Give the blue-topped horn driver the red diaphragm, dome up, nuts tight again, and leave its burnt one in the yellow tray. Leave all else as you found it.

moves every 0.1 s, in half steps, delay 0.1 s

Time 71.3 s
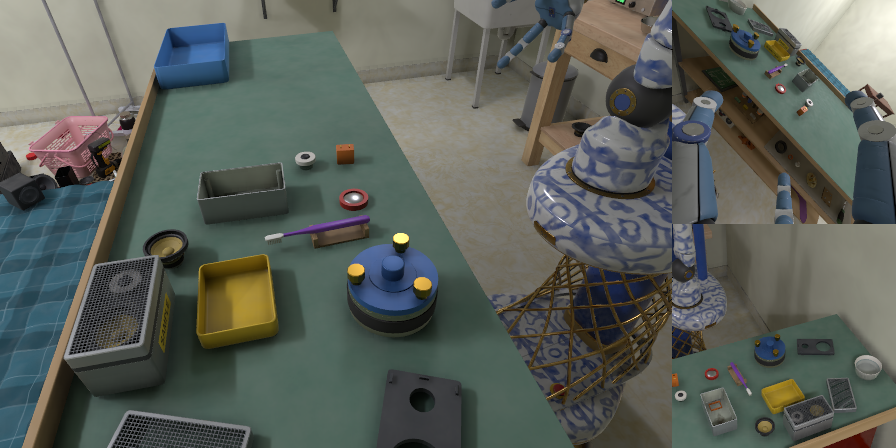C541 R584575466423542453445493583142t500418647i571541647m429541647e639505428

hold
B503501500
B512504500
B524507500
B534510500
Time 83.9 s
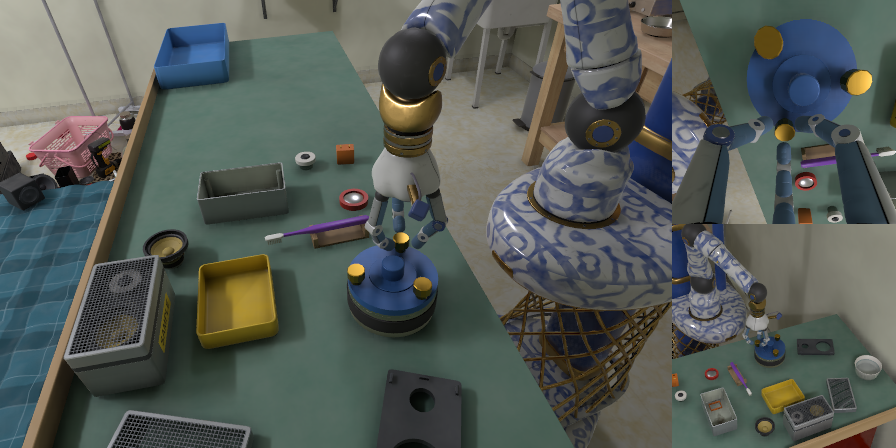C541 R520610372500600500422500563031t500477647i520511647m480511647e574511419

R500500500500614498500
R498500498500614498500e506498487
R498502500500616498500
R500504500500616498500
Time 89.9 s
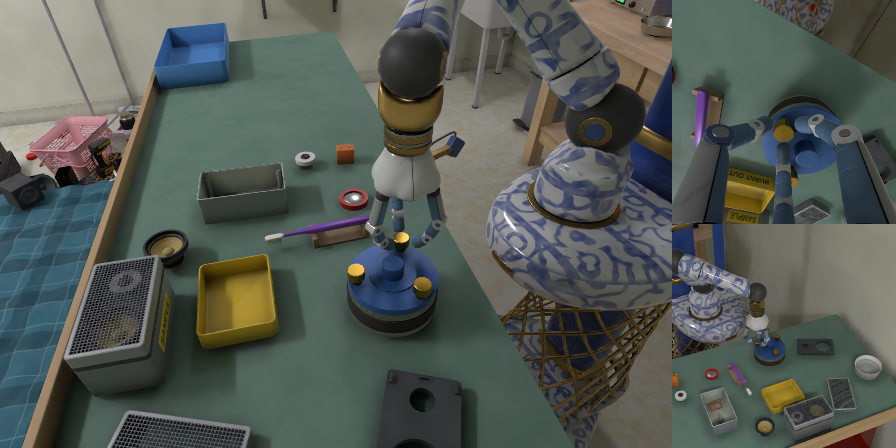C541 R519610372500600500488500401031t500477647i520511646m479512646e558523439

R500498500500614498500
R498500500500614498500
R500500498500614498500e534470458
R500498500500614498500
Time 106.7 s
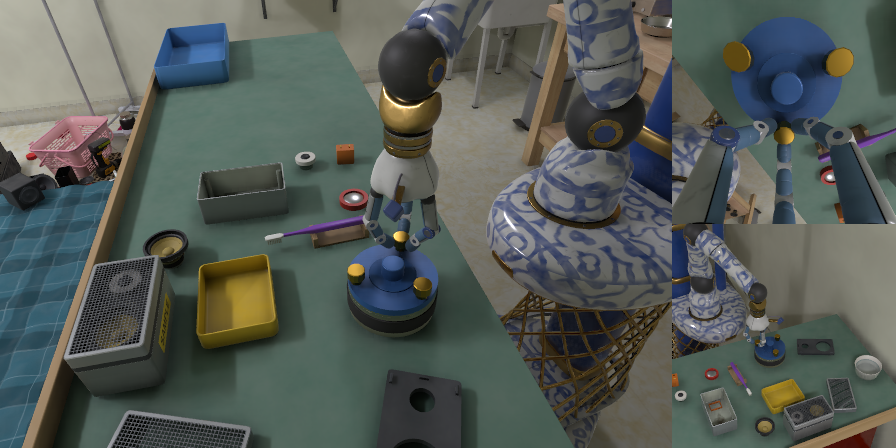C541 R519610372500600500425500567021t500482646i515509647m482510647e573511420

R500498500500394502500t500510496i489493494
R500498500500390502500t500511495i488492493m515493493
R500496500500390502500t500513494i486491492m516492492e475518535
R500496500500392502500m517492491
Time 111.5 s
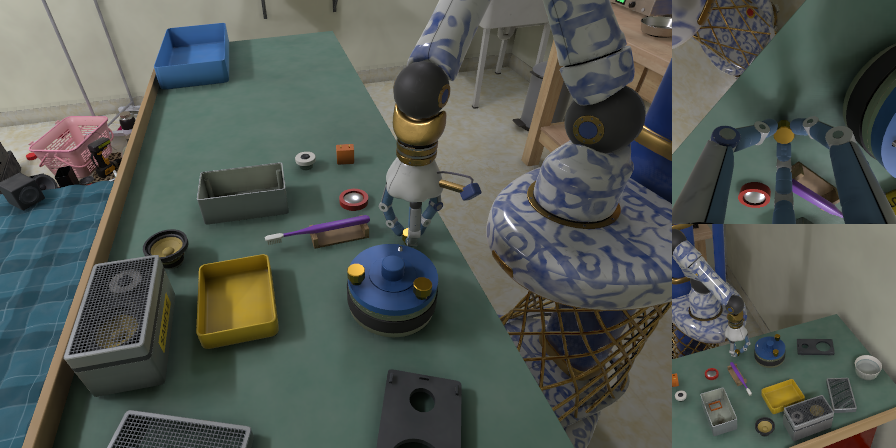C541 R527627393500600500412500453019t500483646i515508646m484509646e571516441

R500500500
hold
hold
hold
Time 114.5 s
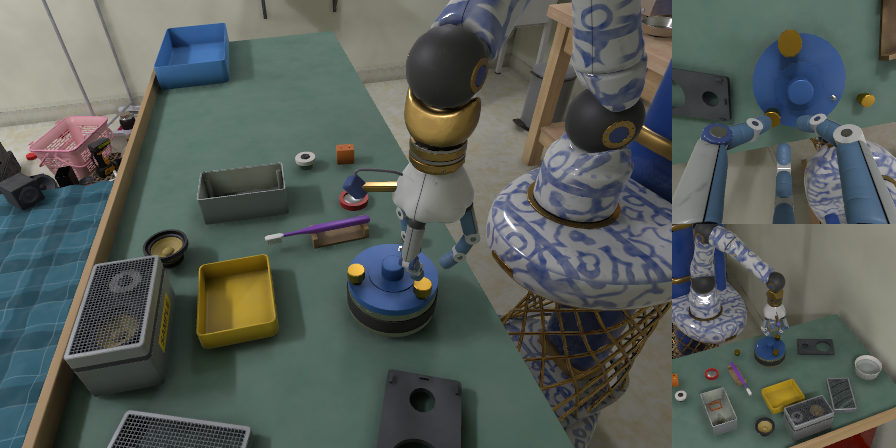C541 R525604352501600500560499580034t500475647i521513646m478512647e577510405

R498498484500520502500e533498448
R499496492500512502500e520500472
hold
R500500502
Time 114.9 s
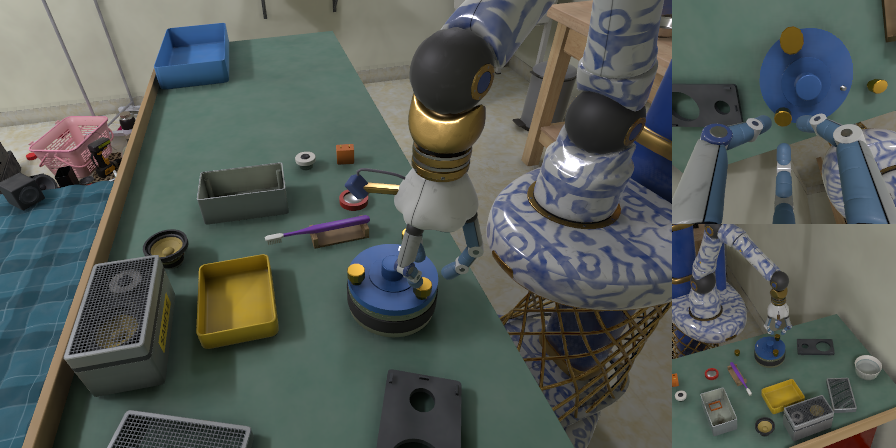C541 R525603350500600500568500573034t500475647i521513646m478512647e582510398

hold
R500500500
hold
hold
R496510499
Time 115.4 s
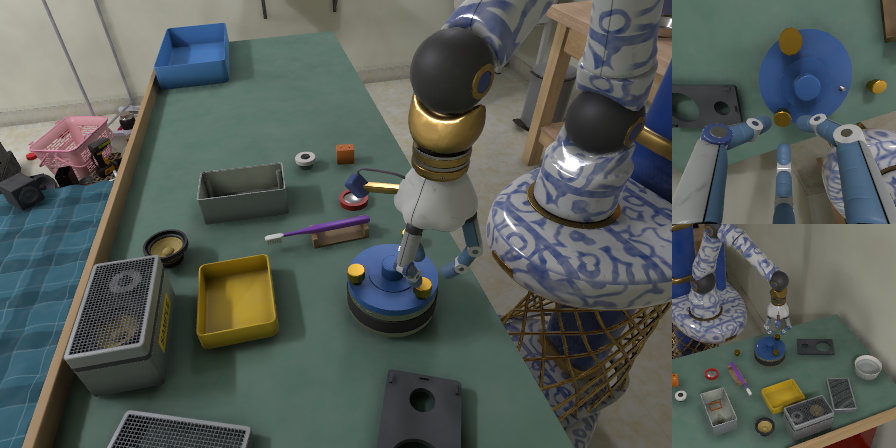C541 R524603350500600500568500574034t500475647i521513646m478512647e582510398

R494522499
R496526499
R498522500
R500520500
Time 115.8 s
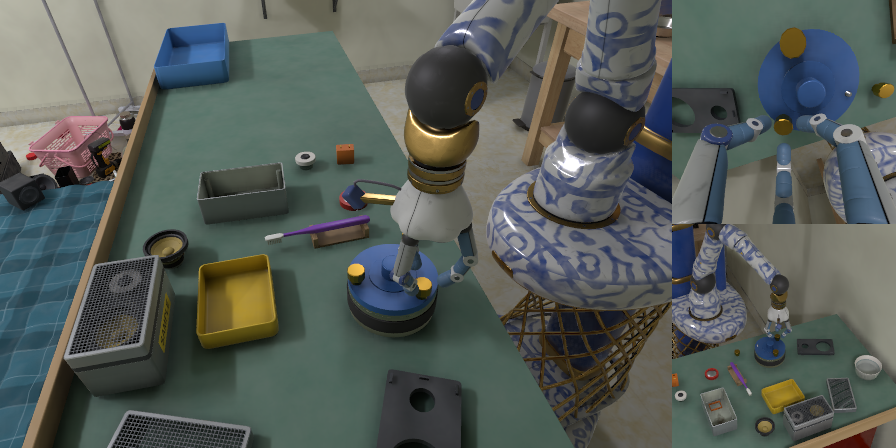C541 R524608350500600500568500574034t500475647i521513646m478512647e579511397

R500520500
R500512500
hold
hold
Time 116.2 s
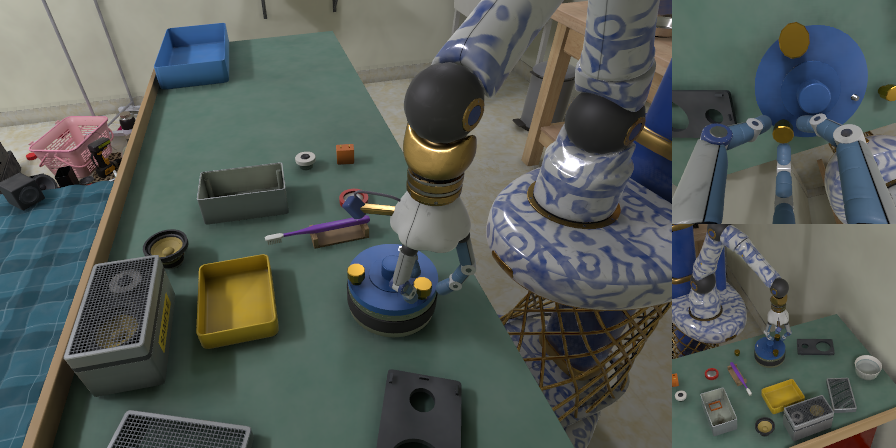C541 R524611350500600500568500574034t500475647i521513646m478512647e578511396

R500500500500498500500t500503500i498499500m503498500
Rt500506500i496497500m505497500
R500500500500498500500
R500498500500498500500t500506500i496497500m505497500
R500498500500496500500t500506500i496498500m505497500
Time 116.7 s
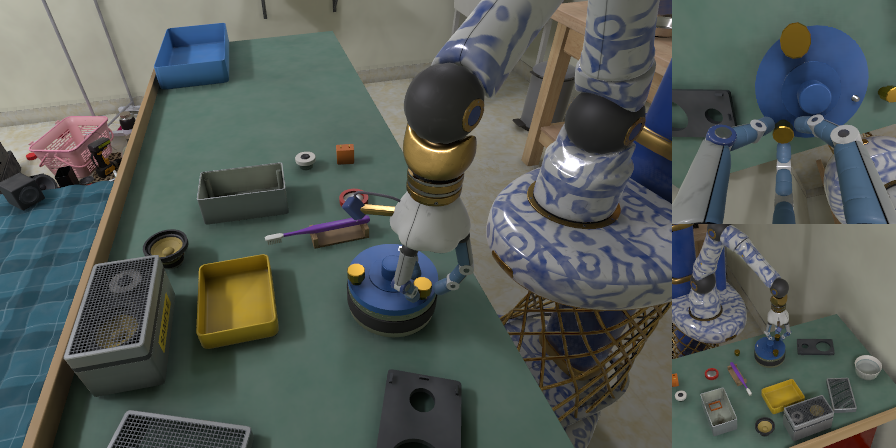C541 R524611350500600500566500575025t500480647i518510647m482510647e578511396

R500500500500486500500t500500499i496498500m503499499
R500500502500450500500i498499500m501500499
R500500502500412500500t500507497i494496497m508496496
R500500500500394502500t500513495i489493493m514492493
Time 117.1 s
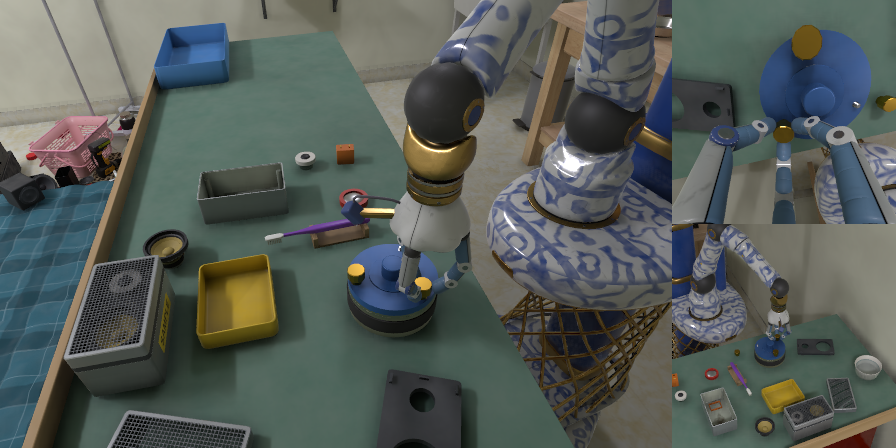C541 R524611350500600500545500589022t500480647i516509647m483509647e578511397

R500498500500390502500t500517494i485490491m519490490
R500498500498388500500
R500498502498388500500i485490491
R500498502500388502500t500514493m516489490
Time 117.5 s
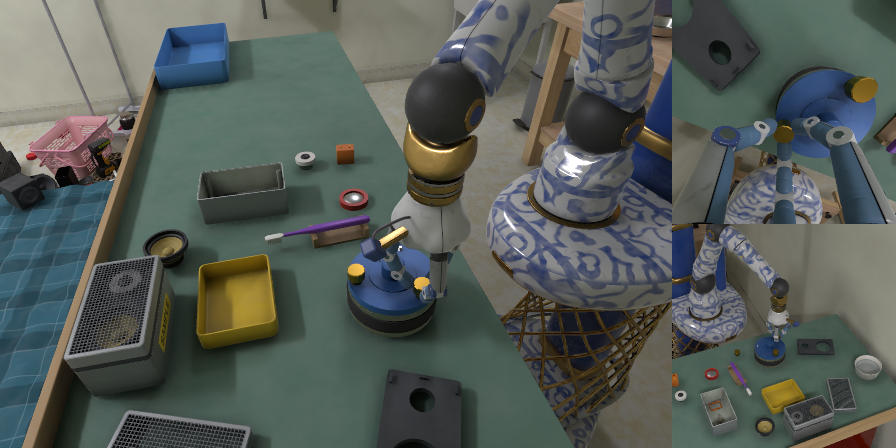C541 R524611350500600500466500594019t500483647i515509646m485509647e576511399

R500498502500388502500
R500498502500390500500
R500498502500390500500
R500498502500390502500
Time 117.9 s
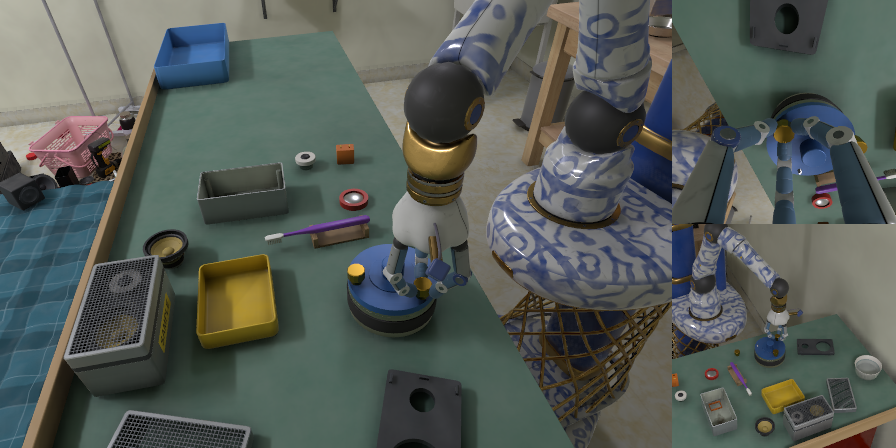C541 R524611350500600500408500539019t500483647i515509646m485509646e575512400

R500498502498390502500
R500498502500388502500
R500498502500388502500
R500498502500390500500m515488491e486504516
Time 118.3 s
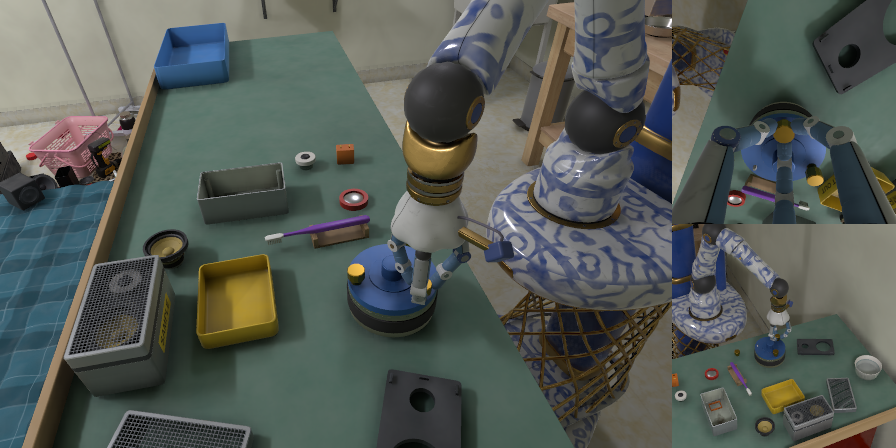C541 R524611350500600500409500458019t500483647i515509646m486509646e573512403

R500496502500390500500
R500496502500388502500
R500496502498388502500
R500496502498390500500
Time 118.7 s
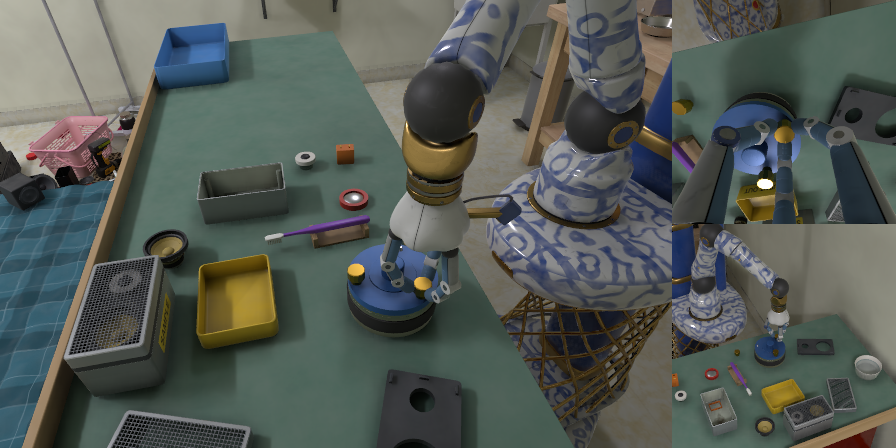C541 R524611350500600500469500405019t500483647i515509646m485509647e570513406

R500496500500390500500
R500496500500388502500
R500496502498388502500e481506524
R500496502498390502500
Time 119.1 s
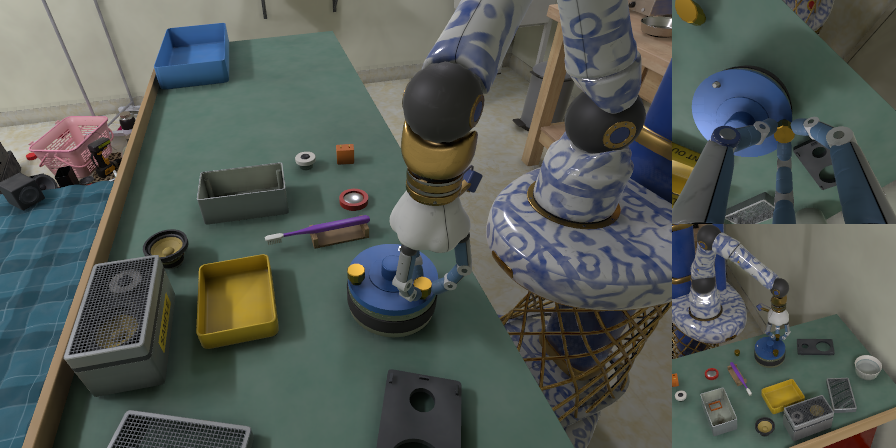C541 R524611350500600500549500413019t500483647i515509646m485509647e567514410

R500496502498390502500
R502496502500390502500i485488490m516487490
R500496502500390502500
R500496502500388502500
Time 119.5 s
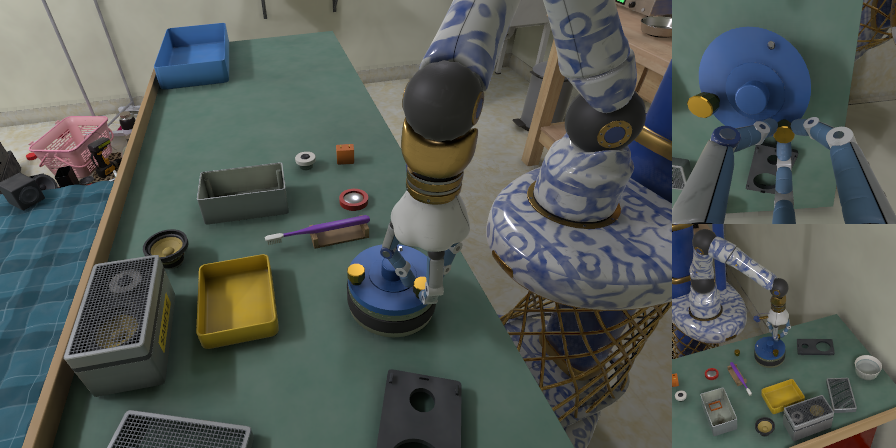C541 R524611350500600500597500476019t500483647i514509646m484509647e562517414

R500496502500396500500
R500496502500436500500
R502496502500476500500
hold
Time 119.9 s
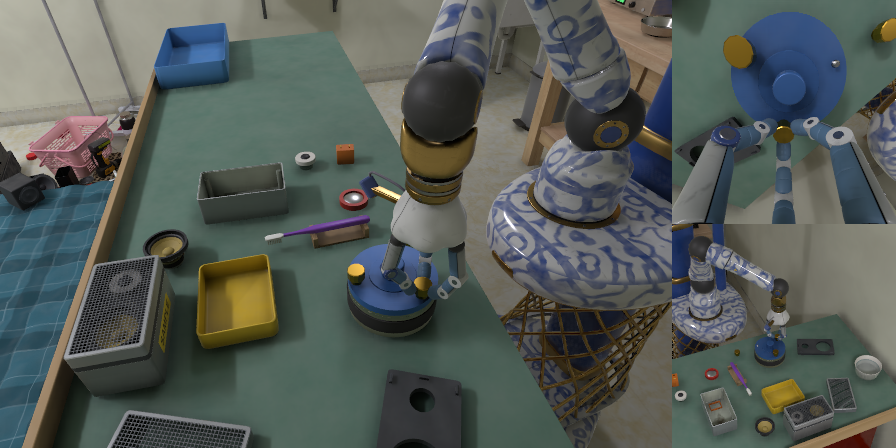C541 R523611350500600500594500535019t500483647i514509646m484508647e558519417

hold
R500494500500504500500t500511495i490491493m513492493
R500492500500508500500t500504499i496497498m505497498
R500492502500514500500t500499500i501500500m499500500
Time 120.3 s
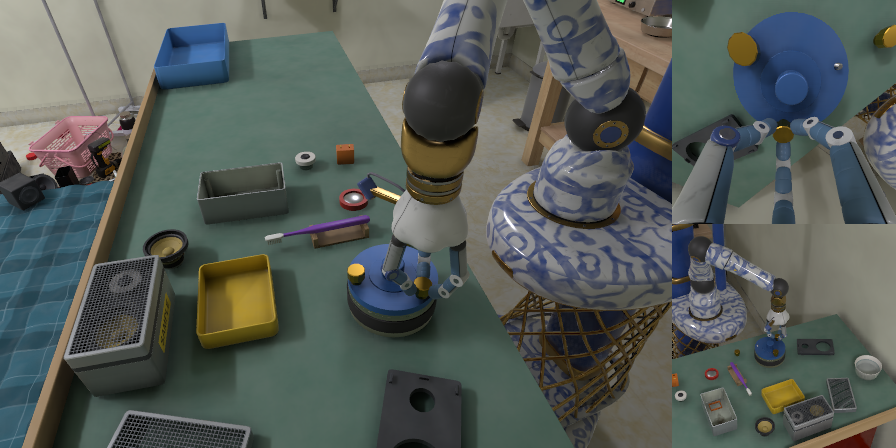C541 R524611350500600500594500534019t500482647i515509646m484509647e558519417

R500490502500526500500t500499500i501501500m499500500e508496501
R500492500500562498500t500498499i501501499m499500499
R500498500500596498500t500498499i502501499m499500499
R502500500500610498500t500496500i504502500m496502499
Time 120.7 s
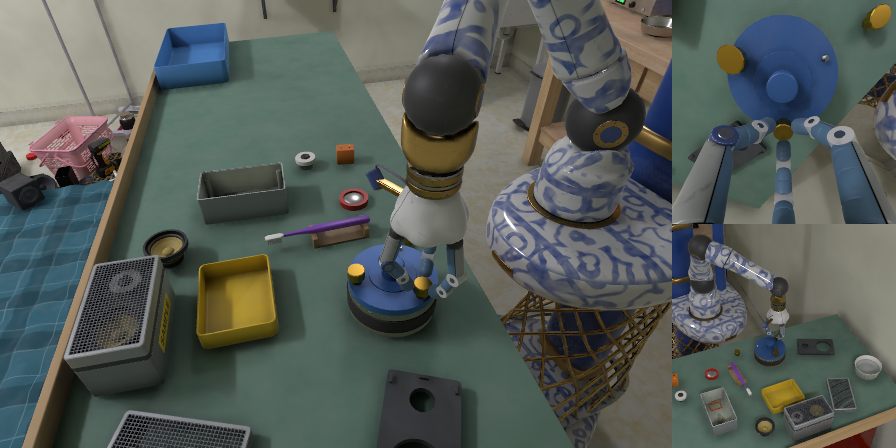C541 R523609350500600500600500501024t500480647i516510646m482510647e562517415

R502500500502614498500i504502501
R500500500502614498500t500498500m498502500
R500500500502614498500m500501500
R500500500500614498500
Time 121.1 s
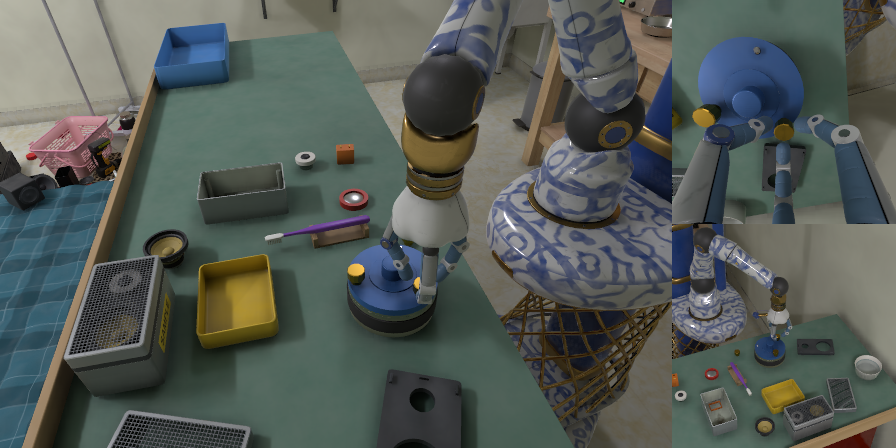C541 R524609350500600500567500426031t500477647i520511646m479512647e567514410

R500500500500616500500
R500500500502614498500
R500500500500614498500
R498500500500614498500e509496489
